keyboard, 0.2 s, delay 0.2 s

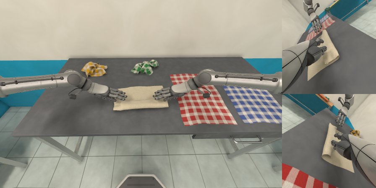R 190 544 421, -11 99 1, -99 -11 8, 40, tips 30 104 101, 29 155 104, 5 166 110, -19 156 105. L -202 545 416, 11 99 1, -99 11 -10, 39, tips 30 -105 101, 29 -155 104, 5 -166 110, -19 -156 105. Base. Head 0 48. Camera 1386, 0 75 67, 100 0 0

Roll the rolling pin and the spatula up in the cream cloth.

R> f9 w1 L> f8 s3 x1
